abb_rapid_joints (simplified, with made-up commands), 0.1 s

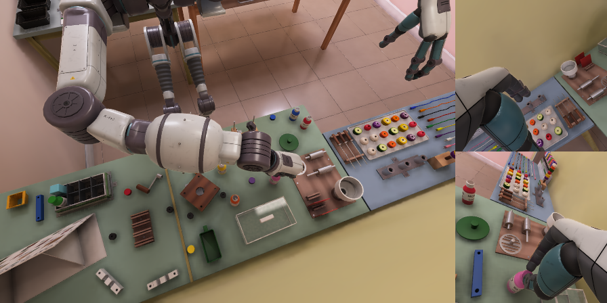R joints 121 10 -91 77 92 -51 -9, 782 252 92, 0 0 -100, 27 96 0, 0, tips 22 45 151, 24 72 154, 9 55 84. L joints 100 99 -47 102 94 -70 6, 595 659 327, 0 0 -100, -100 0 0, 119, tips 22 14 152, 30 -130 154, 6 -130 154. Torso joints 292. Base. Camera 957 14 767, -41 12 -91, 27 96 0
T_ROB_R: MoveAbsJ [121.5,9.7,-91.2,77.0,92.1,-50.8,-8.8], v10, fine, tool0;
T_ROB_R: g_MoveTo 0.0;
T_ROB_R: Set_thumb [21.8,45.3,151.5];
T_ROB_R: Set_index [24.2,71.5,154.3];
T_ROB_R: Set_middle [8.7,54.6,84.2];
T_ROB_L: MoveAbsJ [99.8,99.5,-46.6,102.4,94.5,-69.7,5.9], v10, fine, tool0;
T_ROB_L: g_MoveTo 119.0;
T_ROB_L: Set_thumb [21.6,13.6,151.9];
T_ROB_L: Set_index [29.9,-129.6,153.6];
T_ROB_L: Set_middle [5.8,-130.1,154.5];
Set_torso [292.0];
Set_base [0.0,0.0,0.0];

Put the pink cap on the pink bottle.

T_ROB_R: MoveAbsJ [121.9,10.0,-91.8,77.4,92.7,-50.1,-8.8], v50, fine, tool0;
T_ROB_R: Set_thumb [22.1,44.6,152.4];
T_ROB_R: Set_index [24.5,68.6,153.5];
T_ROB_R: Set_middle [8.7,54.6,84.4];
T_ROB_L: MoveAbsJ [99.8,99.2,-46.5,102.2,94.4,-69.9,5.8], v20, fine, tool0;
